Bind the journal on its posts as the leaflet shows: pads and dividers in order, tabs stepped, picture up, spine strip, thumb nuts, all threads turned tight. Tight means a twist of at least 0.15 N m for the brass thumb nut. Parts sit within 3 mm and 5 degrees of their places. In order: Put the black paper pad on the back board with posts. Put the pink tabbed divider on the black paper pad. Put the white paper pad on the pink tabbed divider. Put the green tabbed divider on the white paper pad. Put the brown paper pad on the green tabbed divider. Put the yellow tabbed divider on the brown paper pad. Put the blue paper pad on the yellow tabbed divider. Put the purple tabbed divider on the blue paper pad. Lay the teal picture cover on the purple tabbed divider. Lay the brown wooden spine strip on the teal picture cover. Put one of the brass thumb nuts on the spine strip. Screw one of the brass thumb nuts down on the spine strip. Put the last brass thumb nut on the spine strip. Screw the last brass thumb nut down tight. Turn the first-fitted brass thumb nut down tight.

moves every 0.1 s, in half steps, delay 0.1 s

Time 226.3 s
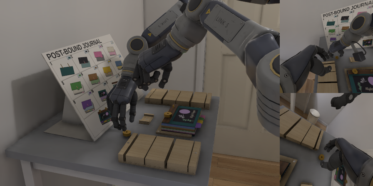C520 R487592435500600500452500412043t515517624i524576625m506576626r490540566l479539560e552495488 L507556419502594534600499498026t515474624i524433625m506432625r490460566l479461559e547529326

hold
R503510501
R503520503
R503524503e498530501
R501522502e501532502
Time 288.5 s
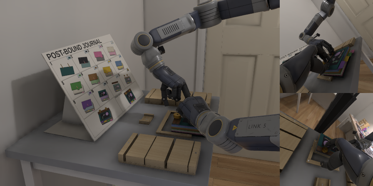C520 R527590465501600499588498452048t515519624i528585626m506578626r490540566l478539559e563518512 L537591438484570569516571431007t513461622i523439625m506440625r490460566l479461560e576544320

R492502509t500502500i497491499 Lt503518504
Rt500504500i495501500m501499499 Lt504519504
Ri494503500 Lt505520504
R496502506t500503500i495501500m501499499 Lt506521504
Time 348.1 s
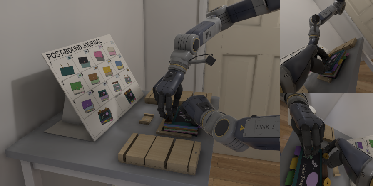C520 R522590445500600499434500425017t513530624i524558625m507564626r490541557l479541553e580525530 L538590438482570569518572433011t515466623i523439625m506440625r490460566l479461560e580546320

hold
Lt498525503
R496502508500504500500t506519494i498495498r499501499
R498502507500528500500
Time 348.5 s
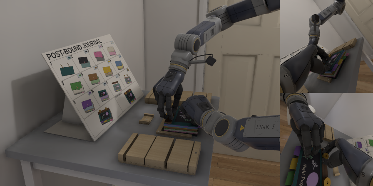C520 R522590445500600500434500425017t514530624i524558625m507564625r490542557l478541551e580525530 L538590438482570570518572433011t515466623i523439625m506440625r490460566l479461560e580546320

R497502505502556499500
R497502505502572499500
R496502508503578501500t502516495m499489496
R495500510503560501500t500515495m498487495
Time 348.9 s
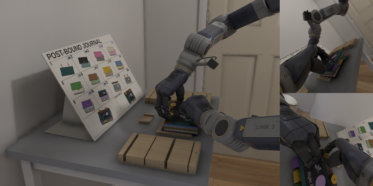C520 R522590445501600499409500458012t520534623i523557624m507565625r490543556l478542551e583533527 L538590438482570570518572433011t515466624i523439625m506440625r490460566l479461560e580546320

R496500512503530501500t498512496m498488496
Rt496510497m499484494
Lt498526503
Rt495508497i500499500m499486494
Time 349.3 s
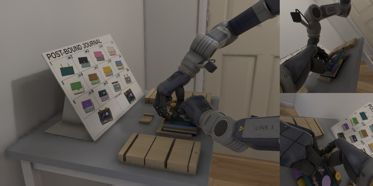C520 R521590444500600499403499476008t521537623i523555624m507564626r490543556l478542551e583539522 L538590438482569570518572433010t514465624i523439625m506440625r490460566l479461560e580546320

Rt498504499m499493498 Lt498527503
Rt500500499i500501500m499500500
Rt500499500i500502500m500502500 Lt499527502
Rt499498500i500503500m500503500
Rt499496500i500504500m500503499
Rt496489501i500512500m500507499r500499502l500499502
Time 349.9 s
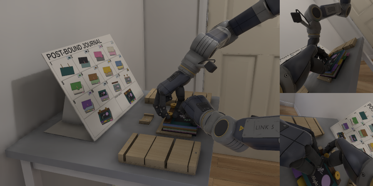C520 R521590445500600499403500477013t522535623i523558624m507568626r490543556l478542551e583539522 L538590438482569570518572433011t514466623i523439625m506440625r490460566l479461560e580546320

Rt494483501i501518500m500509499r500499504l500499503
Rt494486501i500517501m500505500r501497505l501498506
Rt497494500i500507501r500499506l500500504 Lt500526503
Rt499499500i500500501l500500502
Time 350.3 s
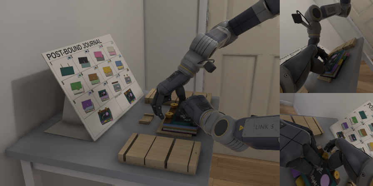C520 R521590446500600500403500477043t516518624i524577625m507575625r490540561l478540555e584539523 L538590438482570569518572433011t514466623i523439625m506440625r490460566l479461560e580546320

Rr500501503l500500502
R502500499r500500502 Lt500525503
Ri500499500r500500502
Rl501500501 Lt500524503
Lt501524504
R502500499500476500500e497478518 Lt501523504
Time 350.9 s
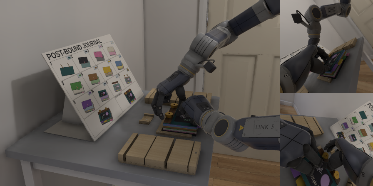C520 R521590446500600500403500477042t516518624i524575626m507575626r490540566l478540558e583539523 L538590438482570569518572433011t514466623i523439625m506440625r490460566l479461560e580546320

R502500499499438498500l500499501
R501500504499422498500
R503500501498426501500
R505500496498432501500 Lt500525502
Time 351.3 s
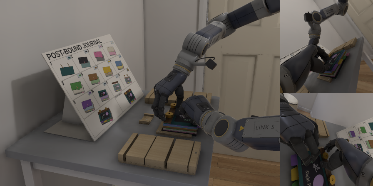C520 R521590446500600501418501443043t516518624i523578626m507575626r490540566l479539559e582530528 L538590438482570569518572433010t515465624i523439625m506440625r490460566l479461560e580546320

R509500495499432498500t498500500i502499499
R509500495499432498500t494505499i503496499m500498499r500500499 Lt498525502
R509500495497428499500t490510499i504492499m500495498r500500497l501501498
R513500494499416498500t486516498i505489499m500492498 Lt496525503
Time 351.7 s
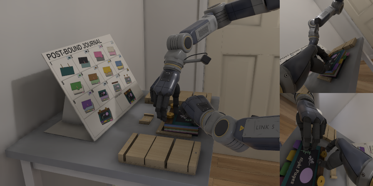C520 R520590447500600501452501412044t531519624i518581625m506575625r490540566l478539559e578522529 L538590438482570569519572433011t518465624i523439625m506440625r490460566l479461560e580546319

R516498491499408496500t481515498i507488499r500500497l501501497e463516453 Lt495524503
R522496489497432497500r500500497e471508463
Rt492487502i503502501m501506502r500500502l500500502 Lt494524503
Rt494485502r500500502l500499503
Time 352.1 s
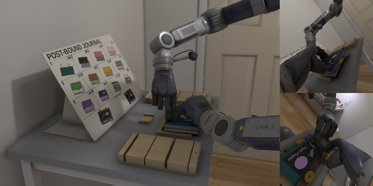C520 R521590446500600500502500400023t519530622i523570624m506568623r490540562l479540556e574525523 L538590438482570569519572433011t517466624i523439625m506440625r490460566l479461560e580545319

Rr500500502
Rt499496500m500502500r500500502 Lt496524502
Rt501501500l500500501
Lt495524502
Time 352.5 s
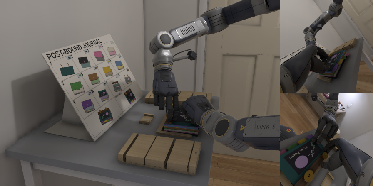C520 R521590446500600500505500400043t514517624i523575625m506575626r490540565l479539559e573525522 L538590438482570569519572433011t516466624i523439625m506440625r490460566l479461560e580545320

hold
Rt500505500i500495500m500495500
hold
Rt500505500i500495500m500495500 Lt495524502
Rt500504500i500495500m500495500
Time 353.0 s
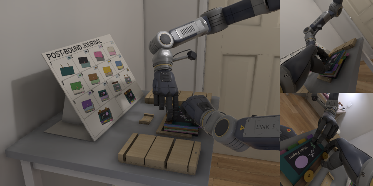C520 R521590446500600500505500400035t515521624i523571625m506571625r490540566l479539560e573525522 L538590438482570569519572433011t516466624i523439625m506440625r490460566l479461560e580545320

Rt500504500i500495500m500495500
Rt500504500i500495500m500495500
R500502500t500504500i500495500m500495500
Rt500504500i500494500m500495500 Lt494524502
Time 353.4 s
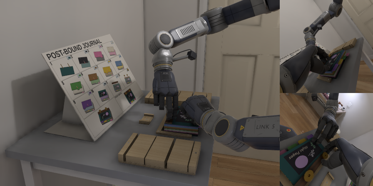C520 R521590446500600500505500400025t515525624i523565626m506565625r490540566l479539560e573525522 L538590438482570569518572433011t516466624i523439625m506440625r490460566l479461560e580545320

Rt500505500i500500499m500497500
Rt500504499i500497499m500498499
Rt501513496i499492498m500494497r500500498l500500498
Rt502522493i498487496m499489495r500500497l501500497 Lt495524503
R503502501500514500500t502523492i498487496m499488495r500500497
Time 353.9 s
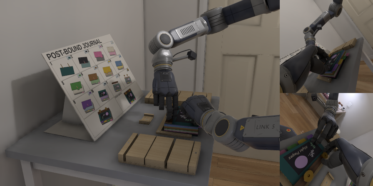C520 R521590446500600500505500400019t515528624i524563626m506563625r490540565l479539559e573525522 L538590438482570569519572433011t515466623i523439625m506440625r490460566l479461560e580546320

R503502501502542499500t503524492i498486495r500500497l501501497
R503502501502562499500r500500497e524486534
R501502504500568500500r500500497l500500498
R501502504500568500500t507523492i497489496m500489495r500500497l500500498
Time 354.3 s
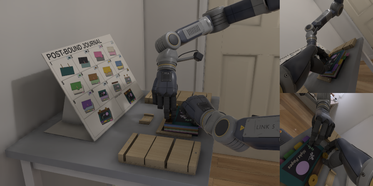C520 R521590445500600501478501402016t512529624i525560625m506561625r490540561l479540555e576524526 L538590438482570569518572433011t515466624i523439625m506440625r490460566l479461560e580546320

R501502502500566500500e518502515
R499500503501554502500t511523492m499486494r500501497l500501498e521528506
R499500503501530502500
R499500503t515522492l500501498
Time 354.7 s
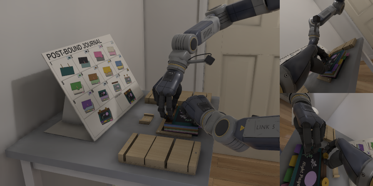C520 R522590445500600500437500423015t507531623i525559625m506563625r490540558l479540553e580525530 L538590438482570570518572433011t515466624i523439625m506440625r490460566l479461560e580546320

Ri497487495m500489495r499501499
hold
R504502499500514500500
R504502499499540498500t514522492i496486495r500502499l500501500
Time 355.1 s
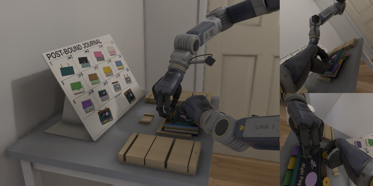C520 R521590446500600500433500426015t509531623i525561625m505561625r490542556l478541551e581525530 L538590438482570569519572433011t515466624i523439625m506440625r490460566l479461560e580546320

R504502499501562497500
R504500499502576499500t516523492
R501500502501574502500
R497500505501546502500t503521493i498489496m500485494
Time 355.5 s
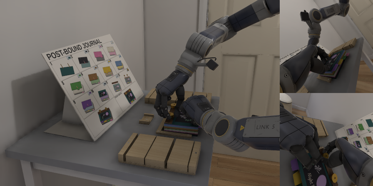C520 R522590445500600499407500464011t524535623i523558624m505563625r490543556l478542551e583535526 L538590438482570569519572433011t515466624i523439625m506440625r490460566l479461560e580546320

Rt492513495 Lt496524503
R505500509502504499500t492506498i499492497
Rt492507497
hold
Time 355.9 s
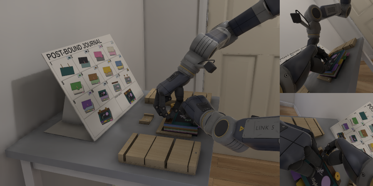C520 R521590444499600499403499477000t526546619i523555624m505561625r490543556l478542551e583540522 L538590438482570570519572433010t515465624i523439625m506440625r490460566l479461560e580546320

Rt492506498m500488495 Lt495525502
Rt493497501i499499499m501495497r500498502l500500501
Rt491482504i500511501m501506499r500499503l501498505
Rt489473505i501517501m501513500r500498506l501497507
Rt488471505i500517501m501513500l500499504
Rt489477502l500500502 Lt497526502
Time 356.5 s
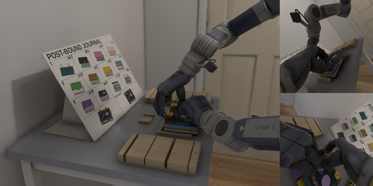C520 R522590445500600500403500477027t519527623i524569625m506571625r490541561l478539557e583540522 L538590438482570570518572433011t514465624i523439625m506440625r490460566l479461560e580546320

Rt497493500m500502500r500500502l500500502
R500500500t500501500r500500502
Rr500500502 Lt498525503
Rt501503500r500500502l501500501
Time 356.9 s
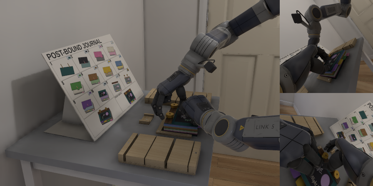C520 R521590446500600500403500477044t514517624i523575625m506575625r490541564l478539559e584540522 L538590438482570569518572433011t515466623i523439625m506440625r490460566l479461560e580546320

hold
Rr500500502
hold
R500500500500490500500
R502500499500456500500e496462527 Lt498525503
R503502501499426498500
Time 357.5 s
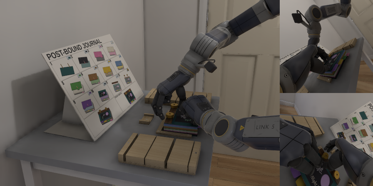C520 R521590445500600500403500474042t514518624i523576625m506575625r490541566l479539560e584539523 L538590438482570569518572433011t515466624i523439625m506440625r490460566l479461560e580546320

R501500504499422498500
R501498502498428501500i501498500 Lt498525502
R503498497498432501500
R507500496497432499500t496504500i503498500m500498500r500500499
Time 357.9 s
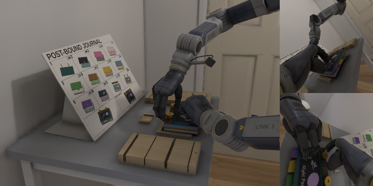C520 R521590447500600501430501428045t519518624i521579625m506575625r490541566l479539560e581525530 L538590438482570569518572433011t516466624i523439625m506440625r490460566l479461560e580545319

R509500495497430499500t492511499i504494500m500495499r500500497l500500498
R512500492499420498500t488518497i505490499m500492498
R516498491499408498500t484521496i506487498m501491497r500500497l501500497
R520498489497422497500t479517497r500500497e467512458 Lt495525502
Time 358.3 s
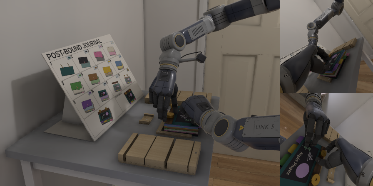C520 R519590447499600501471501404039t540522622i515581625m505573624r490541564l479540558e577524527 L538590438482570569519572433011t517466624i523439625m506440625r490460566l479461560e580545319

R530500488497456492500t492486502i507497500m501506501r500500502l500500502
Rt499482503i503505502m500509503r500500502l500500502 Lt493525503
Rt500483502r500500502 Lt494524503
Rt500495501i501501500r500500502l500500501
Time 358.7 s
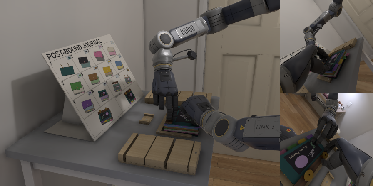C520 R521590446500600500505500400036t515522624i523574625m506573624r490540564l479539558e573525522 L538590438482570569518572433012t515466623i523439625m506440625r490460566l479461560e580546320

Rt500501500
R500502500
R499502503 Lt496524502
R499502503t500501500
